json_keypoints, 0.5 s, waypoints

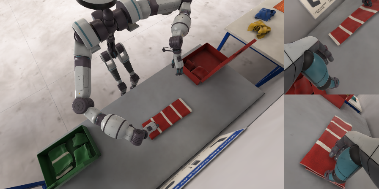R 778 -187 853, -1 2 -100, 2 100 2, 45, tips 22 25 153, 30 91 155, 6 91 155. L 530 289 990, -10 4 -99, -97 22 10, 55, tips 21 -20 153, 30 -96 154, 6 -96 154. Base. Camera 954 -305 1988, -38 20 -90, 60 80 -7
{"right": {"points": [779.0, -189.8, 972.8, 777.5, -219.6, 852.2, 778.7, -154.8, 853.6], "thumb": [21.6, 25.5, 153.3], "index": [29.7, 90.9, 154.9], "middle": [5.9, 90.5, 154.8]}, "left": {"points": [541.4, 285.0, 1109.7, 493.0, 297.5, 994.3, 566.2, 281.2, 986.5], "thumb": [21.4, -20.3, 153.3], "index": [29.8, -96.0, 154.1], "middle": [5.6, -96.1, 154.3]}, "base": [0.0, 0.0, 0.000]}

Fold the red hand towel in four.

{"right": {"points": [778.8, -189.6, 966.7, 777.2, -219.5, 846.1, 778.5, -154.6, 847.5], "thumb": [21.7, 25.2, 153.3], "index": [29.7, 91.1, 155.1], "middle": [5.9, 90.4, 154.9]}, "left": {"points": [541.4, 285.0, 1109.8, 492.8, 297.7, 994.4, 566.2, 281.3, 986.5], "thumb": [21.4, -19.8, 153.6]}, "base": [-0.1, -0.2, 0.000]}
